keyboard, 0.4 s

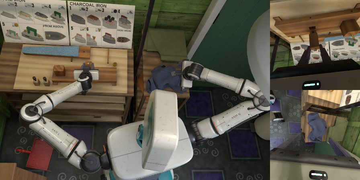R 365 1153 606, -3 94 34, 4 -34 94, 128. L -141 1253 713, -3 64 77, -100 1 -5, 39. Base. Camera 1425, 10 91 41, 99 -11 0

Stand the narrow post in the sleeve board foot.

L> d2 f5 s1 j1 x10
